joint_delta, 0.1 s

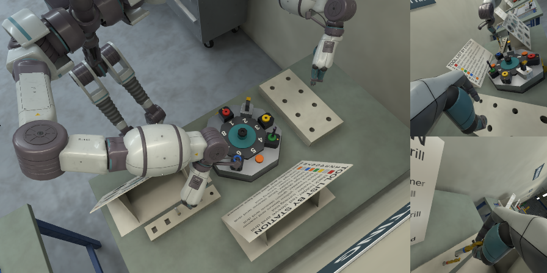R joints 129 23 -119 90 82 -104 128, 753 -163 173, -22 -13 -97, 34 -94 5, 3, tips 22 40 153, 24 72 155, 9 55 79. L joints 92 64 -55 74 106 -78 -55, 773 506 234, 1 -1 -100, -50 86 -1, 24, tips 22 -27 153, 22 -89 155, 8 -54 92. Torso joints 455. Base. Camera 1031 -276 1164, -37 28 -89, 71 70 -7

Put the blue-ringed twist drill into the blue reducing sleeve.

R506468503469476530431498t501508497i501493497m500500500 L499500500500500500499500t500500500i500500500m500500500 B500500500
